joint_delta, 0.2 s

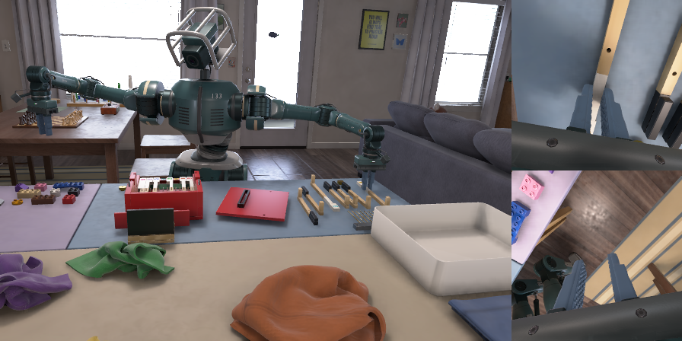R joints 81 116 -65 107 -81 105 19, 217 -569 176, -1 0 -100, -43 -90 0, 28. L joints 104 118 -106 92 -97 87 -16, 193 658 18, 1 0 -100, 16 -99 0, 12. Torso joints 264. Base. Camera 1622 259 507, -95 -2 -30, -4 100 4

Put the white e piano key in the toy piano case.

L487503564528508553518488 B500500500
